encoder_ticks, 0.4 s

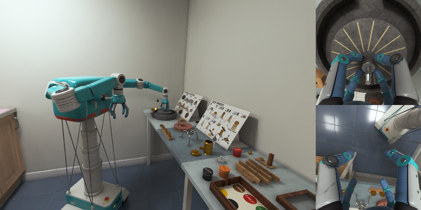R joints 76 52 -51 110 94 -106 -16, 415 -185 253, 0 0 -100, 0 100 0, 79, tips 0 -46 123, 46 0 123, 0 46 123, -46 0 123. L joints 64 72 -81 45 -73 73 153, 486 639 84, 1 -1 -100, -98 18 -1, 36, tips 0 25 123, 25 0 123, 0 -24 123, -25 0 123. Torso joints 480. Base. Camera 906 -955 532, -29 93 -23, 95 31 2
2913,2635,1465,3305,3117,842,1864,79,0,-46,123,46,0,123,0,46,123,-46,0,123,2772,2872,1127,2560,1215,2883,3785,36,0,25,123,25,0,123,0,-24,123,-25,0,123,480,0,0,2048

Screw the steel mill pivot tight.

2913,2635,1466,3305,3117,842,1864,80,0,-46,123,47,0,123,0,47,123,-47,0,123,2773,2872,1122,2561,1217,2880,3906,25,0,20,124,18,0,124,0,-19,123,-18,0,123,480,0,0,2048
